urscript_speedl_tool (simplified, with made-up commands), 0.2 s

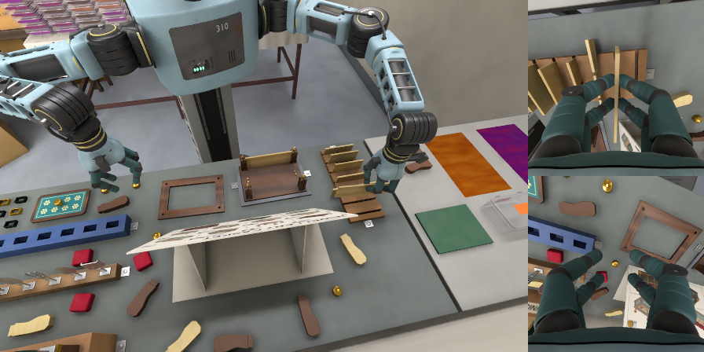R -352 510 347, 0 100 0, 88 0 48, 33, tips 19 -25 131, 19 25 131, -19 25 131, -19 -25 131. L 309 593 377, 0 100 0, 9 0 -100, 0, tips 18 8 130, 19 -6 130, -19 -7 130, -19 7 130. Base. Camera 691, 0 82 57, 100 1 0

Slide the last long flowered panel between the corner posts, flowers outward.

right: speedl(in_tool([0.000, 0.000, 0.000, 0.00, 0.00, 0.00]), a=5)
right: rq_move(179)
right: set_thumb([0.000, 0.000, 0.000])
right: set_index([0.000, 0.000, 0.000])
right: set_middle([0.000, 0.000, 0.000])
right: set_ring([0.000, 0.000, 0.000])
left: speedl(in_tool([-0.125, -0.011, -0.102, -0.01, 0.01, 1.26]), a=5)
left: rq_move(255)
left: set_thumb([0.000, 0.000, 0.000])
left: set_index([0.000, 0.000, 0.000])
left: set_middle([0.000, 0.000, 0.000])
left: set_ring([0.000, 0.000, 0.000])
set_base([0.000, 0.000, 0.00])
